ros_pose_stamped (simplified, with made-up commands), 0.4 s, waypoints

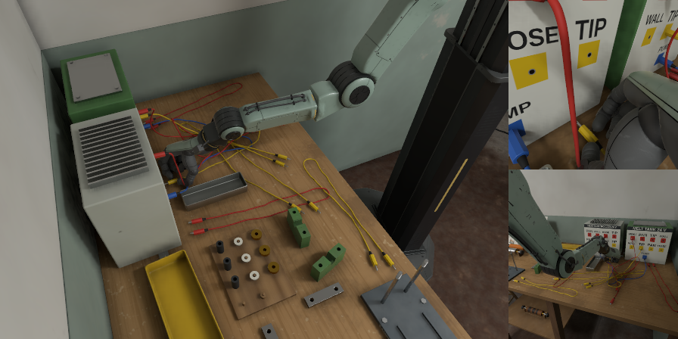R 774 84 0, 30 33 -90, 73 -69 -1, 8, tips 23 37 129, 24 76 131, 8 53 89, -13 49 79. Base. Camera 647 813 827, -10 -66 -74, -99 15 -1
pose: {position: {x: 0.7736, y: 0.0840, z: 0.0000}, orientation: {x: -0.895, y: -0.385, z: -0.207, w: 0.093}}
gripper: {position: 0.0081}
thumb: {thumb_x: 0.0230, thumb_y: 0.0369, thumb_z: 0.1285}
index: {index_x: 0.0239, index_y: 0.0757, index_z: 0.1307}
middle: {middle_x: 0.0075, middle_y: 0.0525, middle_z: 0.0895}
ring: {ring_x: -0.0134, ring_y: 0.0486, ring_z: 0.0793}
base: {forward: 0.0000, left: 0.0000, turn_left: 0.000}

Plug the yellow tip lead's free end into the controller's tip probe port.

pose: {position: {x: 0.7729, y: 0.0839, z: -0.0043}, orientation: {x: -0.891, y: -0.393, z: -0.208, w: 0.091}}
gripper: {position: 0.0020}
thumb: {thumb_x: 0.0217, thumb_y: 0.0410, thumb_z: 0.1284}
index: {index_x: 0.0239, index_y: 0.0706, index_z: 0.1307}
middle: {middle_x: 0.0074, middle_y: 0.0526, middle_z: 0.0897}
ring: {ring_x: -0.0134, ring_y: 0.0485, ring_z: 0.0794}
base: {forward: -0.0002, left: 0.0000, turn_left: -0.001}
